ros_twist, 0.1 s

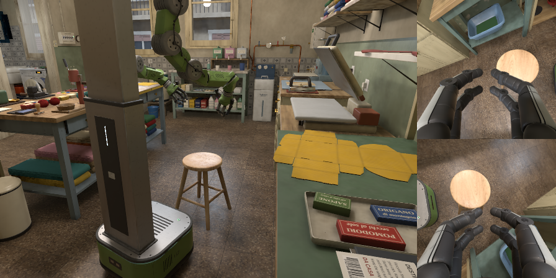R 546 -191 830, 33 37 -87, 94 -17 29, 13, tips 18 -14 146, 18 15 146, -18 14 146, -18 -14 146. L 618 179 858, 40 -57 -72, -91 -15 -40, 13, tips 18 15 147, 18 -14 147, -18 -14 147, -18 14 147. Base. Camera -864 -1003 1218, 79 52 -33, 55 -84 0

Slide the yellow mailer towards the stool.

right_twist: {linear: {x: 0.024, y: -0.020, z: 0.011}, angular: {x: -0.50, y: -0.25, z: 0.44}}
right_gripper: {position: 0.013}
right_thumb: {thumb_x: 0.000, thumb_y: 0.000, thumb_z: 0.000}
right_index: {index_x: 0.000, index_y: 0.000, index_z: 0.000}
right_middle: {middle_x: 0.000, middle_y: 0.000, middle_z: 0.000}
right_ring: {ring_x: 0.000, ring_y: 0.000, ring_z: 0.000}
left_twist: {linear: {x: 0.041, y: 0.000, z: 0.010}, angular: {x: 0.41, y: -0.36, z: -0.44}}
left_gripper: {position: 0.013}
left_thumb: {thumb_x: 0.000, thumb_y: 0.000, thumb_z: 0.000}
left_index: {index_x: 0.000, index_y: 0.000, index_z: 0.000}
left_middle: {middle_x: 0.000, middle_y: 0.000, middle_z: 0.000}
left_ring: {ring_x: 0.000, ring_y: 0.000, ring_z: 0.000}
cmd_vel: {linear: {x: 0.000, y: 0.000}, angular: {z: 0.00}}
